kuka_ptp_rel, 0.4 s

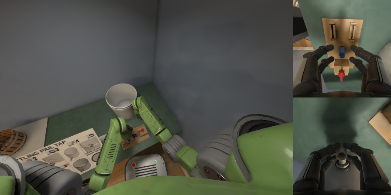R joints -28 -15 51 63 140 105 29, 491 -16 64, 25 0 -97, -80 56 -21, 5, tips 19 -11 145, 18 10 145, -18 15 145, -18 -16 145. L joints -22 -43 46 100 141 124 -5, 309 84 70, 3 -10 -99, 96 27 0, 41, tips 18 28 147, 18 -29 147, -18 -29 147, -18 29 147. Torso joints 724. Base. Camera 103 -11 821, 57 -9 -81, -15 -99 0

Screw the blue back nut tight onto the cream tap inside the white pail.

R: GRIP(0.0)
R: SET_middle({middle_x 0.0, middle_y 0.0, middle_z 0.9})
L: PTP_REL {A1 0.21, A2 2.04, A3 -3.30, A4 -2.15, A5 2.60, A6 -4.30, A7 2.03}
L: GRIP(31.0)
L: SET_thumb({thumb_x 0.0, thumb_y -3.7, thumb_z -0.9})
L: SET_index({index_x 0.0, index_y 5.4, index_z -1.5})
L: SET_middle({middle_x 0.0, middle_y 5.4, middle_z -1.5})
L: SET_ring({ring_x 0.0, ring_y -5.4, ring_z -1.5})
